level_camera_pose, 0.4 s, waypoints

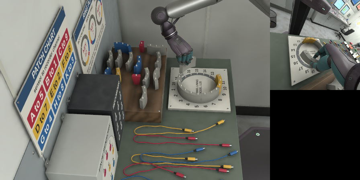R 148 1020 1169, 7 100 2, 69 -3 -72, 4, tips 16 33 124, 16 59 125, 7 46 63, -10 43 56, -22 42 51. Base. Camera 1064, -5 71 70, 100 7 0
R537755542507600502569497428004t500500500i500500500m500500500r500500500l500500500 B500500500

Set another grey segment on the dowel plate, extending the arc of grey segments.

R536765542507600503570497428000t501511496i501490496l501500500
